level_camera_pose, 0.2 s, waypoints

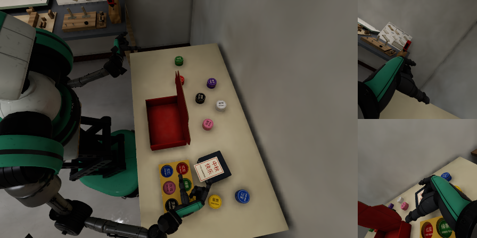R 68 683 76, 15 18 97, 99 -1 -15, 72, tips 15 -12 123, 16 105 124, 6 44 76, -9 40 68, -22 38 63. L -249 646 788, 69 23 69, 65 23 -72, 72, tips 15 12 123, 16 -105 124, 6 -44 74, -10 -40 66, -21 -39 60. Base. Camera 854, 1 90 44, 100 -1 0
R517671269515518597599499485072t500500500i500500500m500500500r500500500l500500500 L438661447569523569565523428072t500500500i500500500m500500500r500500500l500500500 B500500500

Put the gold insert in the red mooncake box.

R517671269515519597599498485071t500502501i500498501m500500499r499500499l500500498 Ll500500501
